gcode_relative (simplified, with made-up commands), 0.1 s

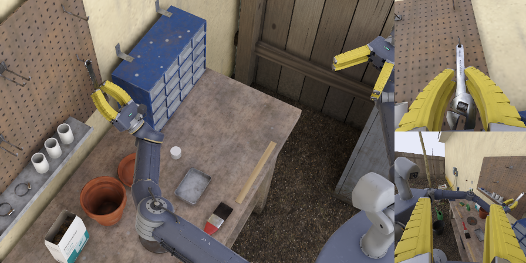R 357 -231 636, -4 100 -9, 100 4 -1, 110. L 924 258 408, 75 25 62, 36 -93 -5, 20. Camera -100 643 1757, 44 -33 -84, -61 -79 0

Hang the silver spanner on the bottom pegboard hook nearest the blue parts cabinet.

T2 G91 G1 X5.3 Y-0.5 Z-1.3 A-0.1 B-2.6 C0.2 S10.6
